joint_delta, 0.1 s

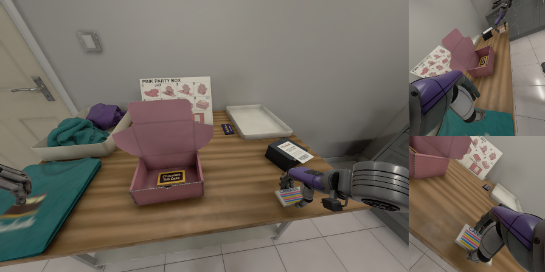R joints 71 97 -63 136 45 -43 54, 400 -322 50, 0 0 -100, 99 10 0, 44, tips 16 15 124, 21 74 125, 4 74 126, -12 73 121. L joints 86 101 -54 108 125 -64 -52, 394 395 171, 0 0 -100, -59 81 0, 30, tips 15 -24 125, 21 -70 125, 4 -69 126, -12 -70 122. Torso joints 368. Base. Camera 191 -12 462, 80 -11 -59, -13 -99 0

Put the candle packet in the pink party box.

R534491569529592420468485t500518497i500489498m500494499r499498500 L500500500500500500500499t500500500i500500500m500500500r500500500 B500500500
